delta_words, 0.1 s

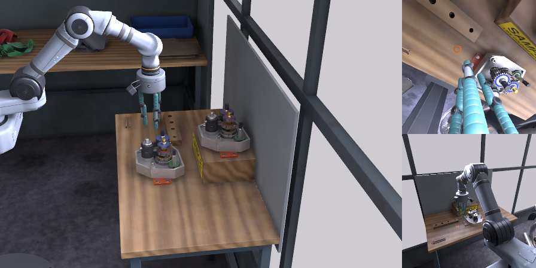R -157 899 1669, 1 100 3, 100 -1 -6, 40. Base. Camera 1020, 1 49 87, 100 -2 0

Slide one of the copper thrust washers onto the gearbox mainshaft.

R right 1 down 31 away 40 tipnear 1 cw 2 B500500500
